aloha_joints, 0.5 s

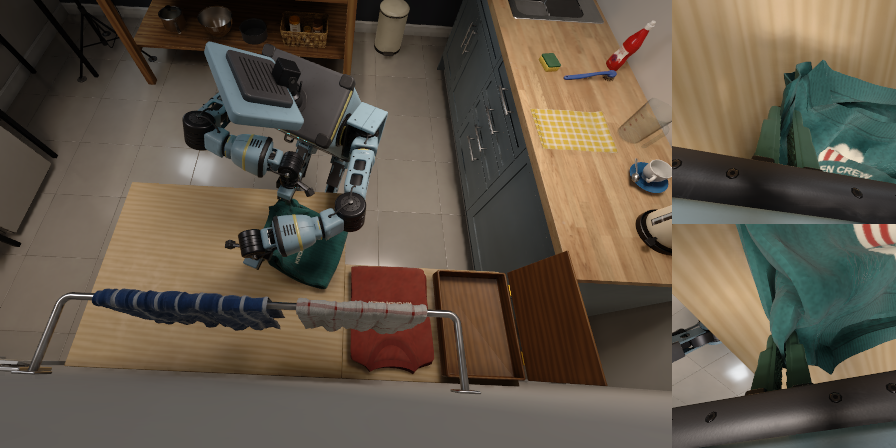R joints 142 -5 -95 102 102 -86 7, 368 91 87, 13 -8 -99, 98 14 11, 6. L joints 132 22 -97 70 108 -90 -37, 599 120 74, -12 -10 -99, -99 -9 13, 9. Torso joints 321. Base. Camera 812 479 1131, -39 -16 -91, -46 89 4
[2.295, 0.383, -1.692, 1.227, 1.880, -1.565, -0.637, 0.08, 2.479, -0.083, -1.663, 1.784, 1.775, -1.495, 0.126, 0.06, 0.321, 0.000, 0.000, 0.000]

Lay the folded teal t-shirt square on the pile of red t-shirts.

[2.361, 0.383, -1.676, 1.211, 1.920, -1.557, -0.534, 0.04, 2.540, -0.006, -1.615, 1.778, 1.850, -1.587, -0.063, 0.04, 0.320, 0.000, 0.000, 0.000]
